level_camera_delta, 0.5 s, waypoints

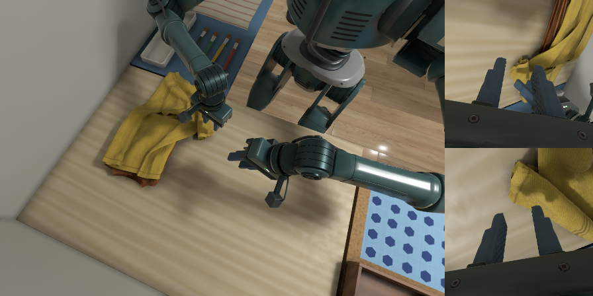R -26 621 338, -3 100 3, -78 -4 62, 31. L 48 537 185, -59 77 24, -72 -64 28, 31. Base. Camera 684, 1 93 38, 100 -1 0

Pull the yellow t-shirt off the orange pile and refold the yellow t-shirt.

R499534494498500499503 L500500500 B500500500
